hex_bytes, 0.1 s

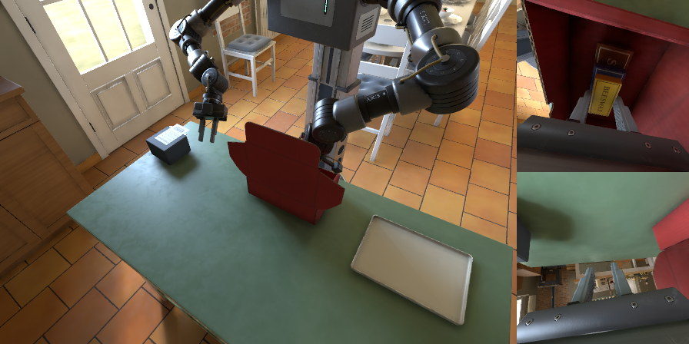R -213 579 740, -16 60 -78, 98 3 -18, 30. L 87 653 587, -21 97 15, -56 1 -83, 39. Camera 1509, -4 71 70, 100 6 0

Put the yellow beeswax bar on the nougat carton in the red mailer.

800800800800800800B95800800800800800800877
